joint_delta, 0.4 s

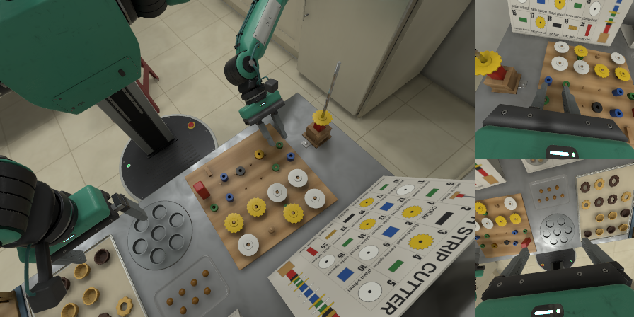R joints 106 27 -88 89 -76 99 -116, 604 -92 1046, 0 0 -100, 0 -100 0, 110. L joints 71 75 -89 133 28 -59 -106, 547 324 845, 74 -3 -67, -4 -100 0, 31. Torso joints 532. Camera 816 95 1457, -42 15 -90, 57 81 -13

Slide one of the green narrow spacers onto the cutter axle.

R501501501502501500501500 L489420469467444470553500
